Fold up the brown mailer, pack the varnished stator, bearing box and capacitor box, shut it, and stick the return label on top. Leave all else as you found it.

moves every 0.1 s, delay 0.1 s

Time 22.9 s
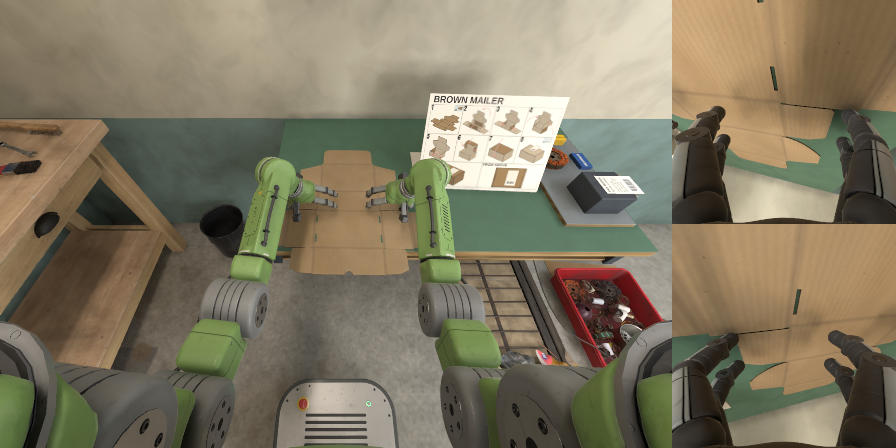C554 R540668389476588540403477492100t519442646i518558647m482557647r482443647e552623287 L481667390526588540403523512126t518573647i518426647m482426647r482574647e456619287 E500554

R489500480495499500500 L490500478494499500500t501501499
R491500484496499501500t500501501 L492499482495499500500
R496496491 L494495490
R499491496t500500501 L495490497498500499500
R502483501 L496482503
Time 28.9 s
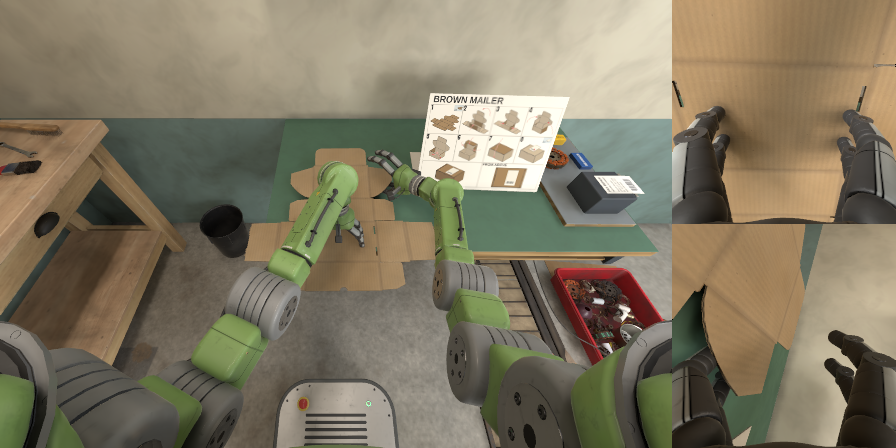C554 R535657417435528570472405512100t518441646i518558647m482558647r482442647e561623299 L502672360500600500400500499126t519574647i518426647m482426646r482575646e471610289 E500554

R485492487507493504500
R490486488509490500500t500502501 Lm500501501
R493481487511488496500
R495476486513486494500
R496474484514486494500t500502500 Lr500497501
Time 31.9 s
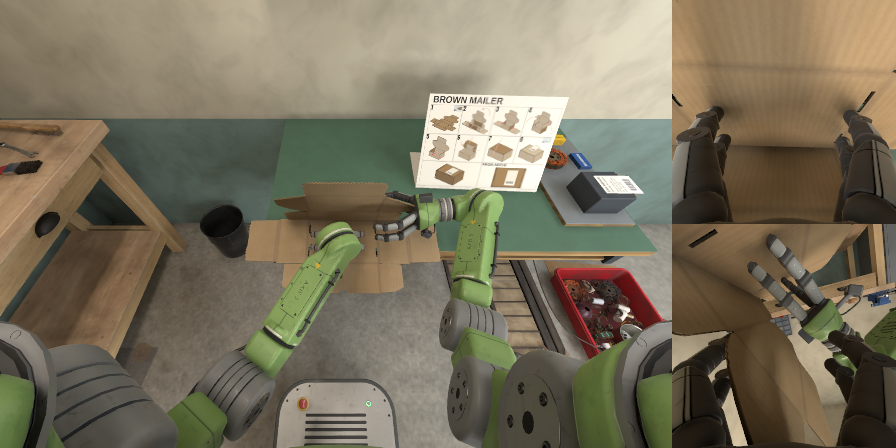C554 R529643356402521503494483402100t518442647i518558647m482558647r482442647e564633281 L502670357500579562400500499126t518574646i518424646m482427647r482574647e458629254 E500554

R501517483512495499500 L499505493519500501500t502497501i500505502
R501516485511495499500 L499505494519500500500
R500514488509496499500t501502500 L499504495515500500500
R499514490506498499500 L499504496510500501500i500505501
R499512492505499499500 L499504497508500501500i500505501
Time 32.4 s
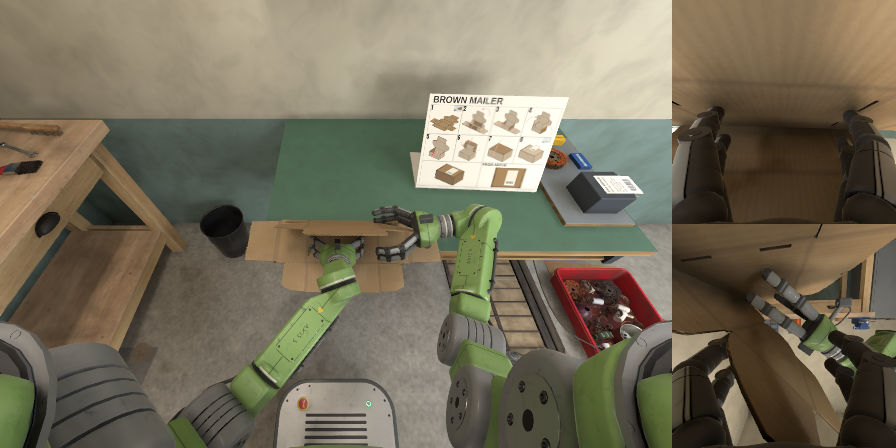C554 R530650349403522500500502400100t519442647i518558647m482558647r482442647e563635277 L502669356499559581400500499126t518574646i518425647m482426647r482574647e453633246 E500554

R500510493505499499500t500503500 L499504497507500500500
R500506495504498499500 L499504497505500500500i500506502
R499503497502499500500t500504500m500501500 L499503497503500500500t502497502
R499499500499500500500t500505500 L499503498498500500500
R499496502495501500500 L499503500492500500500
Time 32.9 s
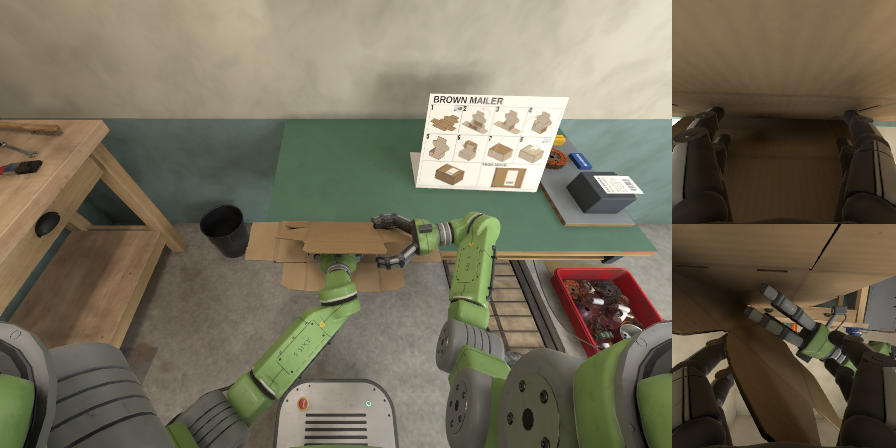C554 R530655346403523500502510400101t519441646i518558647m482558647r482442647e562637275 L502669355499550587400500499126t518574647i518426646m482426647r482574647e451635244 E500554

R499488507491502500500m500501499 L498503502486500500500
R499480512488502501500t500505501 L498503503481500500500
R498476518487503501500 L498503504478500500500
R498475522485505502500t500502501m500499500 L499504505478500500500t503497500
R497474528482507502500 L499505505478500500500i500505502
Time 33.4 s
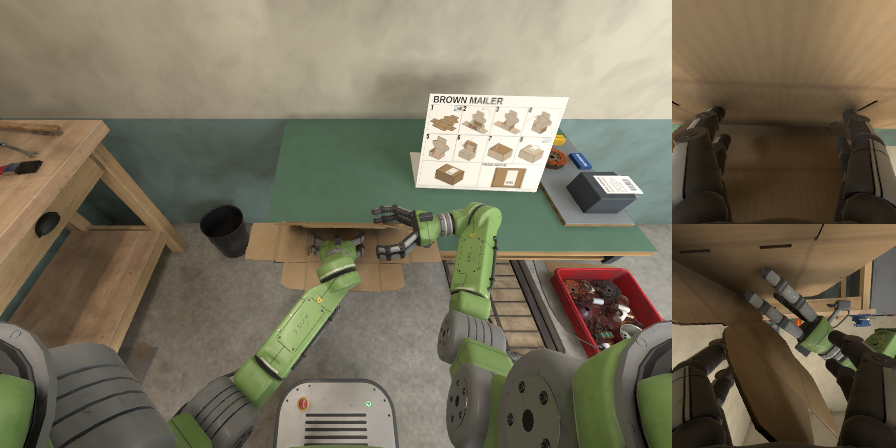C554 R530647352402522500498492400097t519445647i518558647m482559646r482442647e564633281 L502670356499572569400500499126t518574647i518426646m482426647r482574647e457630253 E500554

R496474534479509502500t499500500 L499505506478500500500
R496478538478510502500t500499500 L498506506478499500500
R498483538479510502500t500499500 L498506505478499500500
R503489535482511503500t500499500 L499506504481499500500t500496502i500505503
R509493531486513503500t500499500 L499506503484499499500
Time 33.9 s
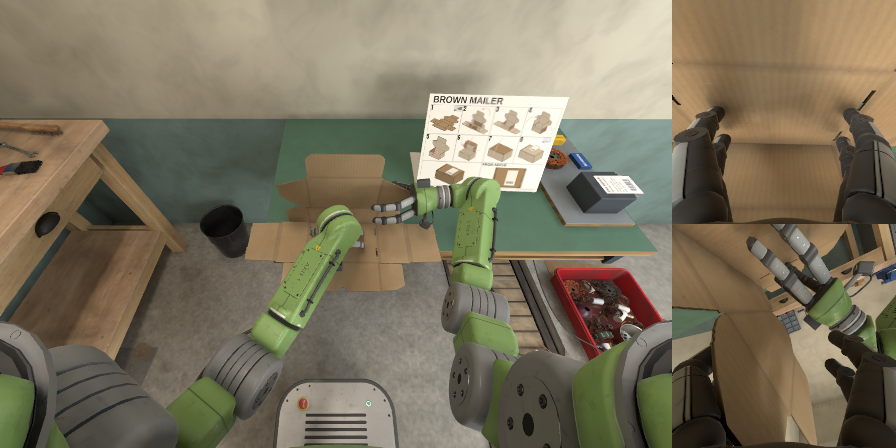C554 R529636370402519507485457411098t518444647i518558647m482558646r482442647e566625294 L502671359499592538400500500126t520574646i518426646m482426647r482574647e465622270 E500554

R516497521489513503500t500498499 L499505502486499499500
R523498513491511502500 L499505502486500500500i500505502
R530499505494507501500t500499500 L498505501489500500500t500496501
R535499500497504501500 L499505500492500500500t499496501i500505501
R542500494498502501500 L499504499t499497501
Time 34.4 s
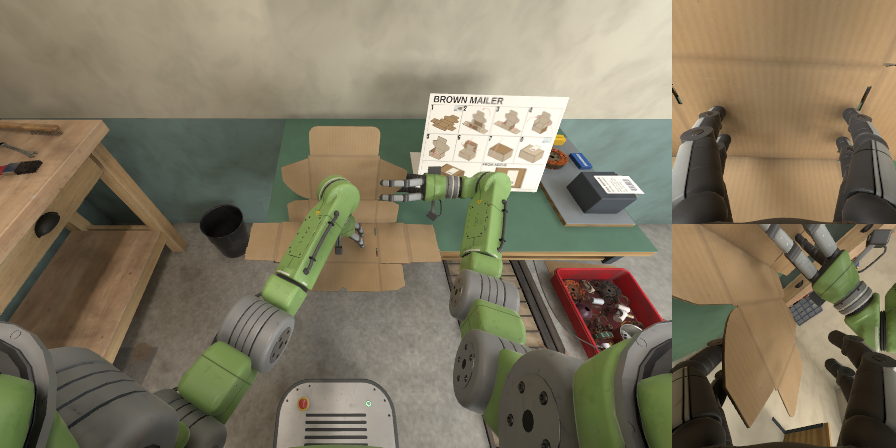C554 R540635378404518520474442423100t518442646i518558647m482558646r482442647e572622295 L502672359500599516400500499126t520574647i518426647m482426647r482574647e469615280 E500554

R544499491
R530500493 L498503498500500500500t499497501
R511499497
R499499499
hold
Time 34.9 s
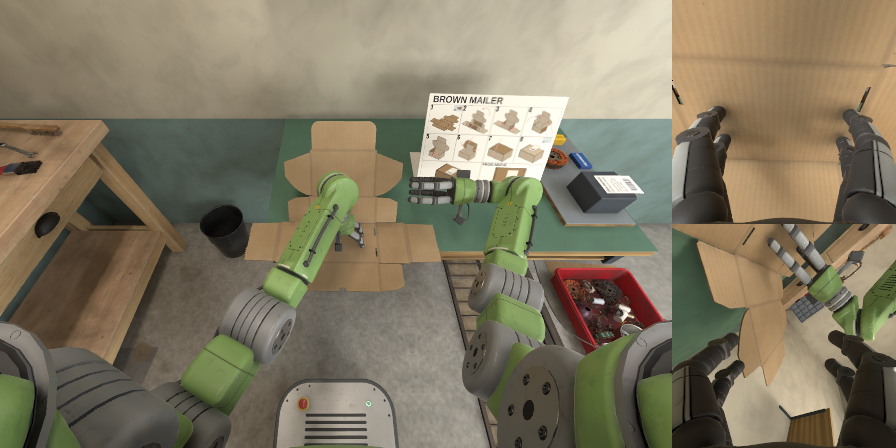C554 R554635376404517521473440424100t518442647i518558647m482558646r482442647e577619295 L502672359500599513400500499126t519574646i518427647m482426647r482574647e468615281 E500554

Li500504501
R499499499500501500500
Rt500501500i500499500m500498500 L499503499
R498500490496504494500t500506500i500494500m500493500r500506500 L499499499
R496500474490509484500t500512500i500488500m500488500r500512500 L499494499i500504502
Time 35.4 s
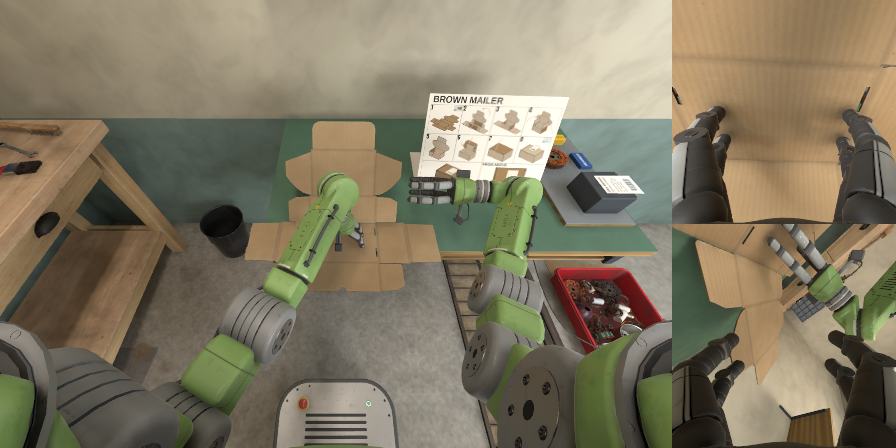C554 R554635376404518522472440425099t518442647i518557647m482557646r482442647e577621293 L502672359500599513400500499126t518574646i518426646m482426647r482574647e469615281 E500554

R495500461485514476500t500511500i500488500m500487500r500512500 L498489499e500502501
R491499454482517471500t500507500i500488500m500487500r500512500e485511473 L497489499500500500500t500500501i500500501e501499504
R488501451480519468500t500504500i500488500m500487500r500512500 L494492501498500500500t500502500i500497499
R485505453479522467500t500504500i500488500m500488500r500512500 L486497508496500500500t500502499
R484507456478522466500t500506500i500495500m500495500r500505500 L476499516494500500500t500502499i500498499
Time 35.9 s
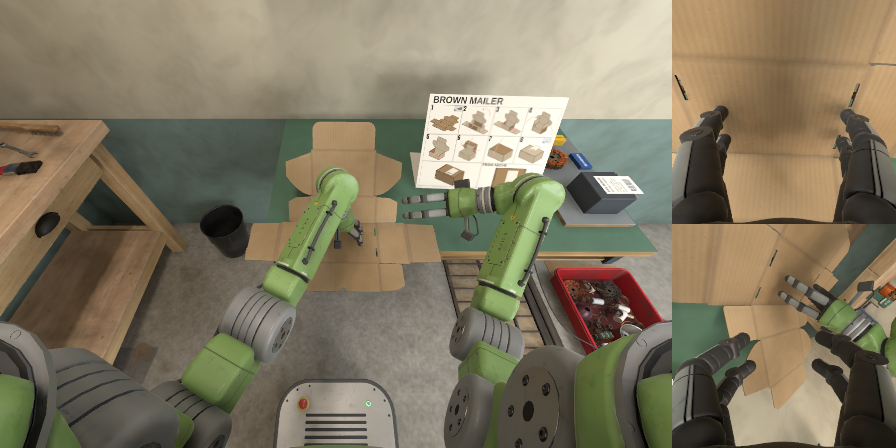C554 R552637359427560533432444452070t518455647i518541647m482540646r482459647e566630275 L501669360500599512400500499126t518572648i518428648m482426647r482574647e469614282 E500554

R483508460477521466500t500508500i500495500m500496500r500505500 L470502519493501500500
R482509463477522468500t500507500i500499500m500500501r500501500 L470502519494501500500
R479510464481531485500t500505499i500489498m500489498r500511498 L478503513495500500500
R476512463489542503500t500501500i500498500m500499500r500502500 L488503506497500500500
R471515462494549514500t500502500i500498500m500498500r500502500 L497508501
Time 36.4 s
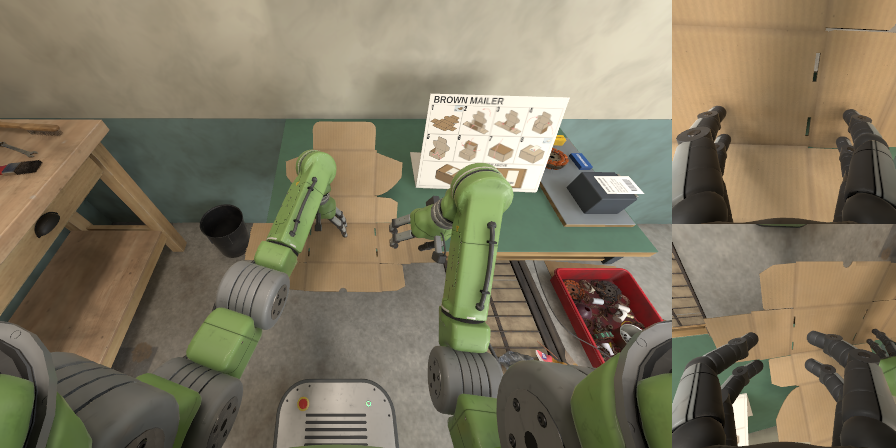C554 R545642338480595523403478505051t518465647i518532646m482531646r482468646e552625259 L489670368500600501400500500126t518574647i518427647m482426647r482574647e467609293 E500554

R466517463495551517500t500512498i500487497m500488497r500513497 L500512499500500500500
R464519467496552517500t500501500i500502500m500502500r500499500 L500512499
R465521472496552517500t500500501i500504501r500496501 L499507499
R472523479496551517500m500508502 L499507499t500499500
R480526486496548517500 Lr500499500
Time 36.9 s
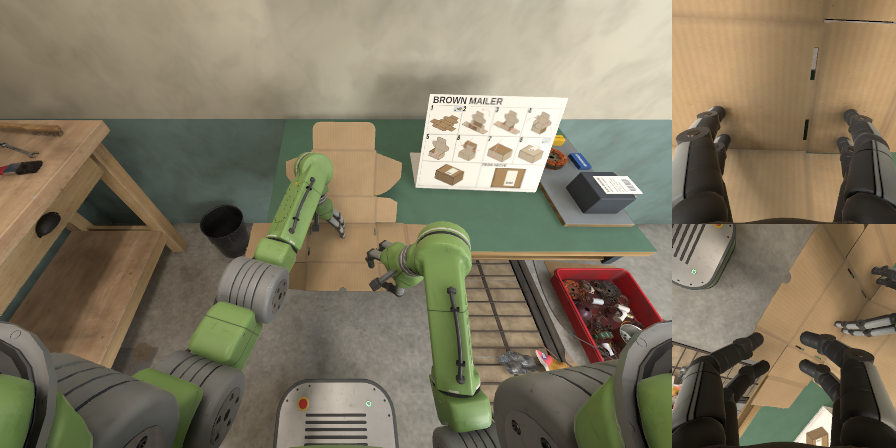C554 R527652321481592535461460583045t518468647i518529646m482529646r482471646e554630232 L488673369500600500400500500126t518575646i518426647m482426647r482575647e466610296 E500554

R489532494499533512500
R496538499501514506500
R500540502503502501500
R500537504503499500500
R500526507
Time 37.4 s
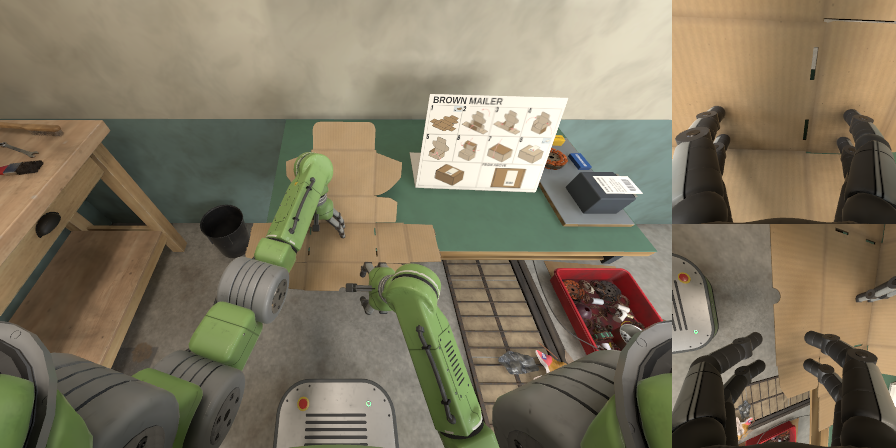C554 R523669319484589542501458591046t518469647i518531647m482531647r482469647e558633223 L488673369500600500400500500126t519575646i518426647m482426647r482575646e466610296 E500554

R500516510 Lt500498501
R500508514501500500500
R500503517 Lr500498501
R500500519
R500497518
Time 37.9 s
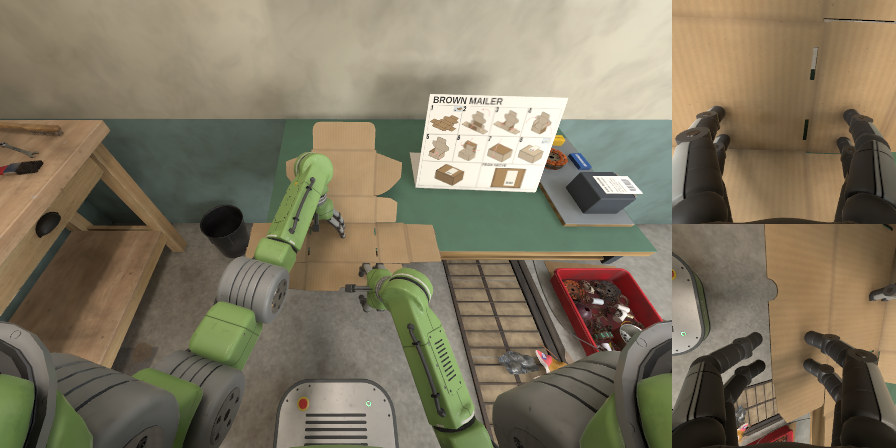C554 R523675326483589543501456590046t518469647i518531647m482531647r482469647e556635228 L488673369500600500400500500126t519574646i518426647m482426646r482574646e466610296 E500554

R500488514499500500500 Lm500501500
R500478509498500500500t500501499
R499474507497500500500t500503499
R499474507497500500500t500505499
R499476510496500500500t500506499
